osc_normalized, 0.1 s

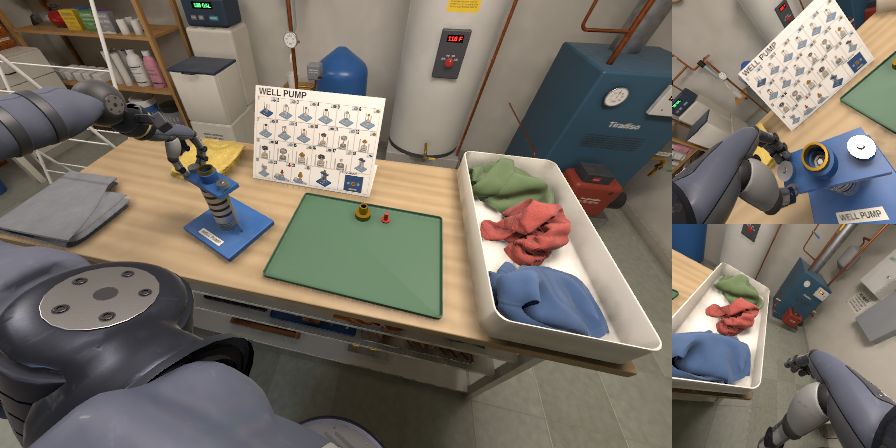R 516 -325 274, 0 0 -100, 100 0 0, 96, tips 15 -12 123, 21 106 124, 4 106 125, -13 107 122, -28 104 102. L 355 662 197, 0 0 -100, -96 -27 0, 34, tips 13 -22 124, 24 -71 125, 7 -71 125, -10 -40 66, -21 -39 59. Base. Head 36 47. Camera 114 47 585, 55 40 -73, 59 -81 0

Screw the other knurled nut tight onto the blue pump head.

[0.000, 0.000, 0.000, 0.000, 0.000, 0.000, -1.00, 0.000, 0.000, 0.000, 0.000, 0.000, 0.000, 0.000, 0.000, 0.000, 0.000, 0.000, 0.000, 0.000, 0.000, 0.000, 0.001, -0.002, 0.002, 0.004, -0.003, 0.185, 0.29, 0.000, 0.000, 0.000, 0.000, 0.000, 0.000, 0.000, 0.000, 0.000, 0.000, 0.000, 0.000, 0.000, 0.000, 0.000, 0.000, 0.000, 0.000, 0.000, 0.000]
